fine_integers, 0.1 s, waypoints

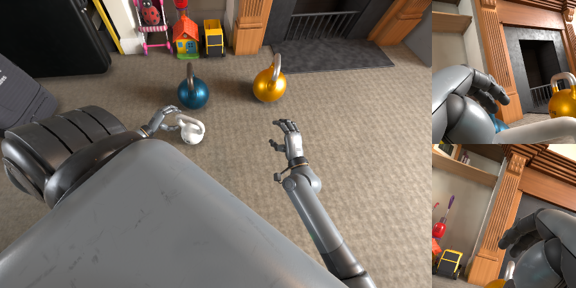R 520 83 322, 38 74 -55, 58 27 77, 61, tips 17 8 123, 27 85 125, 6 86 124, -16 86 121. L 359 500 219, 77 -29 -57, -64 -30 -71, 62, tips 17 -7 124, 27 -86 125, 6 -86 124, -16 -86 121. Camera 99 40 902, 36 29 -89, 63 -77 0
51982,8275,32199,11643,24760,14637,6118,1700,798,12328,2708,8550,12468,560,8583,12423,-1609,8595,12080,35914,50048,21869,-19440,16330,-12528,6195,1664,-738,12351,2711,-8588,12492,560,-8578,12443,-1609,-8597,12072

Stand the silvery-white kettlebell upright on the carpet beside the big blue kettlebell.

51975,8242,32115,11618,24834,14669,6166,1706,764,12328,2753,8566,12469,560,8657,12425,-1656,8611,12082,32975,51545,26331,-19402,16326,-12601,6199,1696,-705,12343,2714,-8583,12495,560,-8631,12433,-1651,-8577,12055
